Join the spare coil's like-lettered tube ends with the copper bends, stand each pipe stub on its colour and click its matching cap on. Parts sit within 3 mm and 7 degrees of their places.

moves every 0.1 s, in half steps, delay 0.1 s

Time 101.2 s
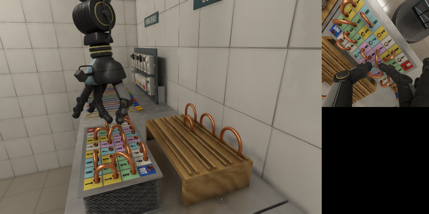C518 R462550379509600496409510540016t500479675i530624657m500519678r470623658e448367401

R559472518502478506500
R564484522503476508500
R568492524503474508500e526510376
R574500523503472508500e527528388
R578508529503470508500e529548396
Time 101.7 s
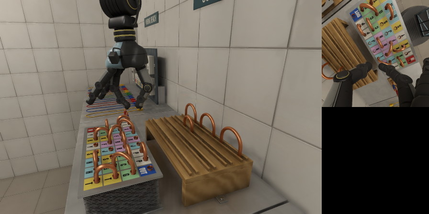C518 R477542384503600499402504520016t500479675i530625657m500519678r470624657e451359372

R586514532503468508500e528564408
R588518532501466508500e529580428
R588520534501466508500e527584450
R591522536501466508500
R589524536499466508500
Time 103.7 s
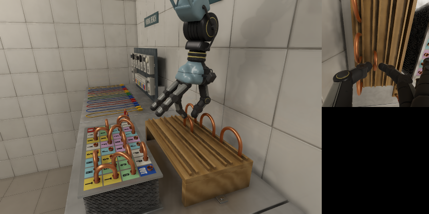C518 R522558402490599497406489467016t500479675i530625657m500519678r470624657e465406354

R500508500
hold
hold
Rt500501500m500498500
Rt500504500m500496500
Rm500496500
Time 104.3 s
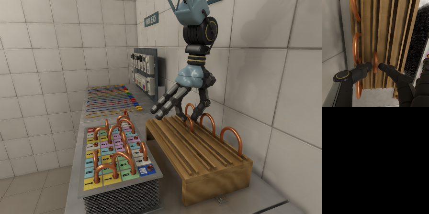C518 R522560402490599497406489467016t500479675i530625657m500518678r470624657e465408355

Rt500504500m500495500
Rt500504500m500495500
Rt500504500m500495500
Rt500501500m500498499
Ri500496503m500498498r500497502
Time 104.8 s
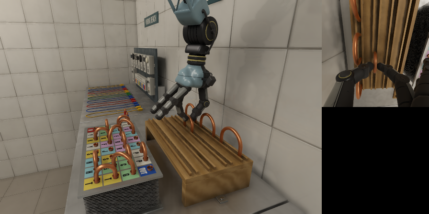C518 R522560402490599497406490467006t500484676i530625657m500513679r470624657e465407355

R498496500i500494505r500496503
R498480498t500502499i500494505m500496499r500495504
R494464494i500495504r500495504
R479456485500496500500
R460458473500488500500
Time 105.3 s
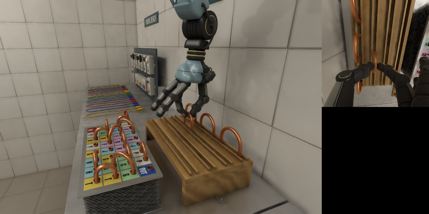C518 R520555401490599497406490467006t500483676i530618663m500513678r470618662e465404354

R441462458500480500500
R426468447500476502500i500499501r500498501
R420474441500472502500
R418478443500468502500
R418482443500468502500
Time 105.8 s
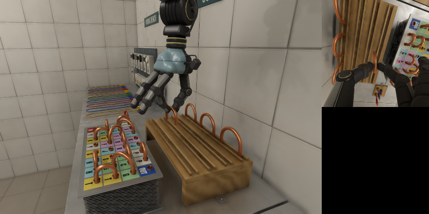C518 R503546388492600495415491447006t500483676i530616664m500513678r470615664e461385344

R416484441498468502500e480450463
R416486441498468502500
R418488441500468502500
R418492441500468502500
R416494441500470502500
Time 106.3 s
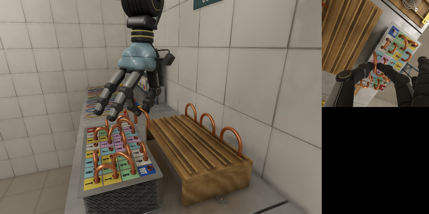C518 R481543372494600493435491424006t500483676i530616664m500513678r470615664e455371336

R416502441500470500500
R420510445498472500500
R433526456498478502500e503500516
R454536467500486502500
R475540480
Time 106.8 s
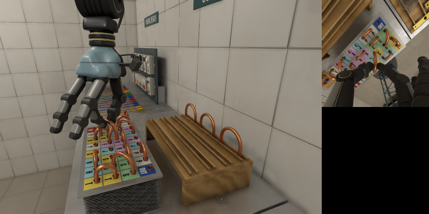C518 R460546358496600492456491411006t500483676i530616664m500513678r470615664e452364338

R491532493498498500500
R498520500
hold
hold
hold
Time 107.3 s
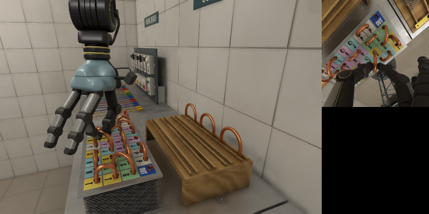C518 R459552356496600491457490410006t500483676i530616664m500513678r470615664e455369339

R498506500
R498512500
R498514498
R500512498
R500512500
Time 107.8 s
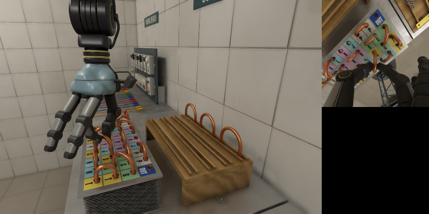C518 R458554356496599491457490410006t500483676i530616664m500513678r470615664e456371339

R500512500
R500512500
R500512500
R500508500
R500504500
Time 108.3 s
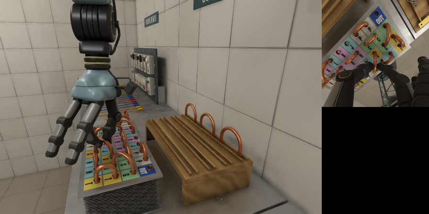C518 R458557356496599491457490410006t500483676i530616664m500513678r470615664e457375339

hold
hold
hold
Rt500501500m500499500
Rt500501500m500499500
Rt500499500m500501500
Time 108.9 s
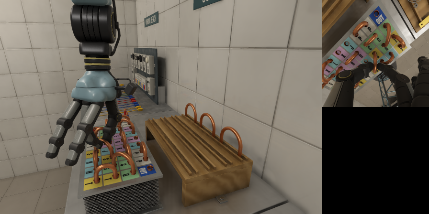C518 R458558356496600491457490410007t500483676i530616664m500513679r470615664e457375339

Rt500499500
Rt500498500m500501500
Rm500502500
Rt500496500m500503500
Rt500497500i500503498m500504500r500504498
Rt500498500i500506495r500506495
Ri500506495r500507495
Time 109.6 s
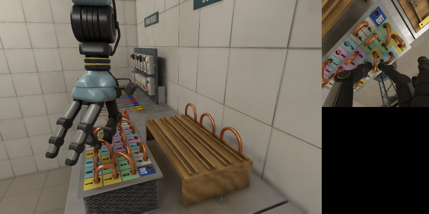C518 R458558356496600491457490410014t500480676i530617664m500517679r470616663e457375339

R500490500i500505495r500505496
R500470500i500504497r500504497e490472499
R504458502e484460499
R512460507500502500500e486464501
R533468518500506502500e490476495
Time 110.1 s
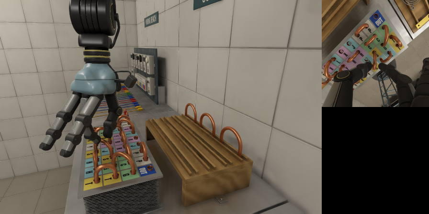C518 R459552356496600491457490410016t500479676i530625657m500518679r470624657e455370339

R558478530500512502500e495496480
R577488537500518500500e500514472
R587492540500524500500
R591496544500530500500
R591500546500532500500e512552469
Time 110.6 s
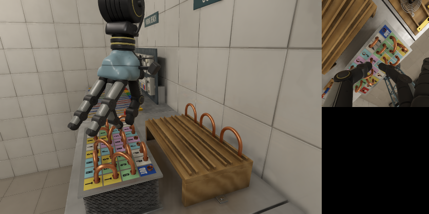C518 R475547364494599491446489417016t500479676i530624657m500518679r470624657e454370335

R593500546502530498500e512554473
R593498544502530498500e516550499
R593498546500530498500e517544519
R593500550500530498500
R593500546500530498500
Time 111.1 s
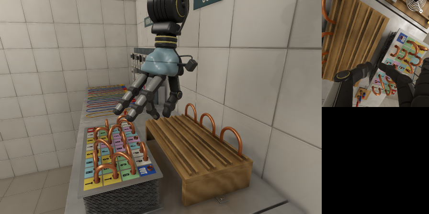C518 R500546377491599493424489436016t500479676i530624657m500518679r470624657e458383333

R593496544500530498500
R591498542500528498500
R591500546500528498500
R585500543500524498500
R573502537502516498500
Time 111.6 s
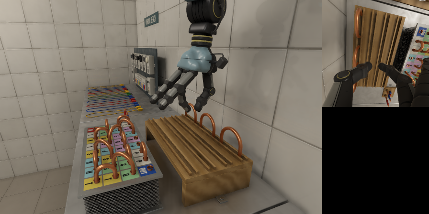C518 R525546389489599495409488459016t500479676i530624657m500518679r470624657e463398343

R552508525502508498500
R529516512
R510516507
R502508502
hold
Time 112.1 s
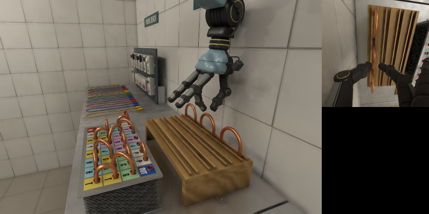C518 R537549395489599497406489466016t500479676i530624657m500518679r470624657e465409351

hold
hold
R500510500500502498500
R500522500
R500528500
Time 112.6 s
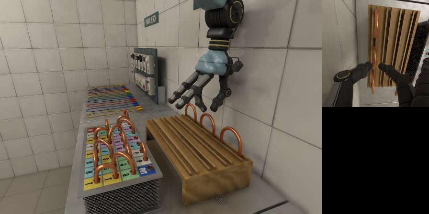C518 R537550395490599497406490467016t500479676i530624657m500518679r470624657e465409351

R500526500
R500518500
R500510500
hold
hold
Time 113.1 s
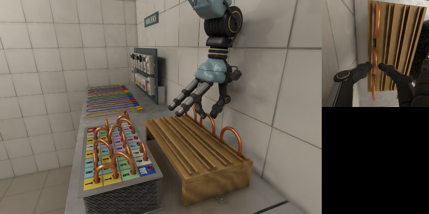C518 R537555395490599497406490467016t500479676i530624657m500518679r470624657e465414352

Rt500502500m500497500
Rt500506500m500494500
Rm500494500
Rt500506500m500493500
Rt500503500m500497499
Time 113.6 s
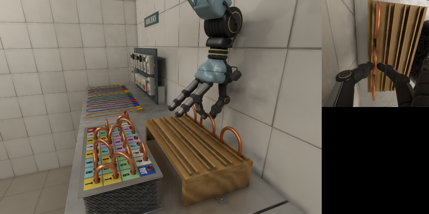C518 R537555395490599497406490467007t500483676i530624657m500514679r470624657e465414352

Rt500502499i500499501m500495498r500499501
R500498500i500497502r500497502
R498482500i500496503r500496503
R492464499i500497503
R472456496i500495504m500496498r500495504
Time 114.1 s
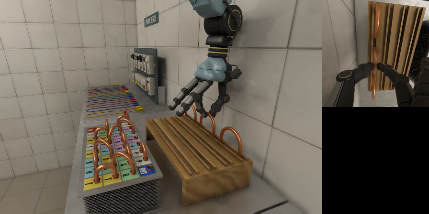C518 R537553395491600497406490467006t500484676i530621660m500513679r470621660e465413352

R445460494500500502500e492432470
R421470489e490428467
R403480488e488428469
R393488489e487430479
R391492489e485434485
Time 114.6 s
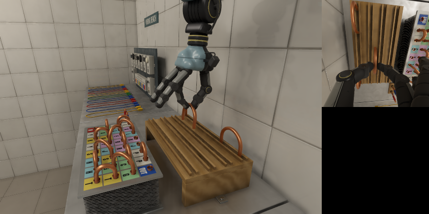C518 R518545393491599497406490467006t500483676i530616664m500513678r470616664e463394345

R391496489498500504500e485444491
R391498489
R393500487
R395500489500498502500
R405502490
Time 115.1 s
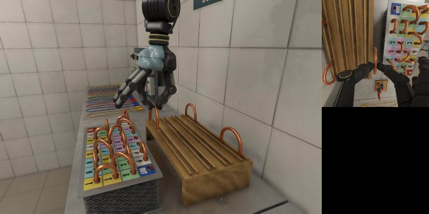C518 R489544389490599496406489467006t500483676i530616664m500513678r470616664e459378344

R421504493
R450510495
R474516498
R492512499
hold
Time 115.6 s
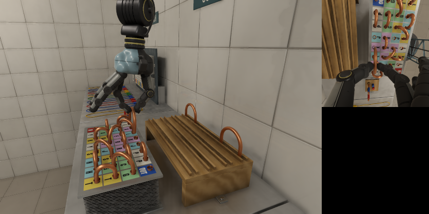C518 R474547388489599496406489467006t500483676i530616664m500513678r470616664e457372349

R500500500500500502500
R498500500
hold
R500500500500500498500
R498500500503502490500
